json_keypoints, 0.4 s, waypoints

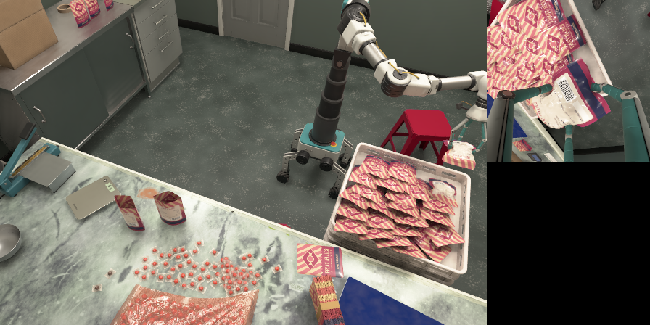R 637 -498 253, -2 -31 -95, 88 44 -16, 80, tips 0 -46 200, 41 24 199, -39 23 200. Base. Camera 151 -1827 1349, -25 61 -75, 92 38 0
{"arm": {"points": [639.3, -461.1, 367.0, 592.7, -520.0, 260.8, 681.3, -476.0, 244.8], "thumb": [0.0, -45.9, 199.6], "index": [41.4, 24.3, 199.5], "middle": [-39.4, 23.0, 199.6]}, "base": [0.0, 0.0, 0.000]}

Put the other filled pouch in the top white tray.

{"arm": {"points": [636.4, -465.7, 367.0, 596.9, -520.8, 259.3, 672.1, -483.5, 246.1], "thumb": [0.0, -43.0, 199.3], "index": [38.7, 22.7, 199.2], "middle": [-37.2, 21.3, 199.4]}, "base": [5.0, 1.3, 0.009]}
